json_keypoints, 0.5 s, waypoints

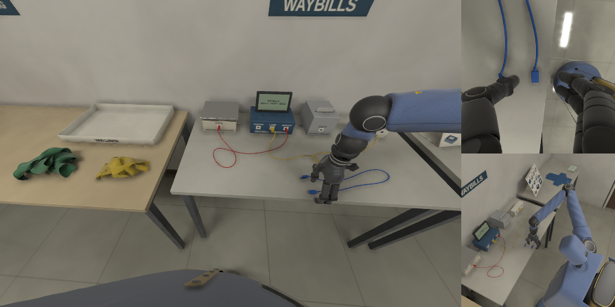R 552 -257 47, 0 -1 -100, -99 -16 0, 72, tips 0 -48 177, 15 47 178, -15 47 178. Base. Camera 133 11 637, 66 16 -73, 22 -97 -1
{"arm": {"points": [552.2, -255.8, 166.8, 597.2, -249.2, 46.7, 506.7, -263.8, 47.0], "thumb": [0.0, -47.6, 177.0], "index": [15.2, 46.6, 178.1], "middle": [-15.2, 46.5, 178.2]}, "base": [0.0, 0.0, 0.000]}

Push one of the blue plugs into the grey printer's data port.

{"arm": {"points": [556.7, -260.7, 157.3, 586.6, -253.4, 37.1, 525.1, -266.4, 37.4], "thumb": [0.0, -33.4, 158.6], "index": [15.2, 29.8, 159.9], "middle": [-15.2, 29.7, 160.1]}, "base": [0.1, 0.1, 0.000]}
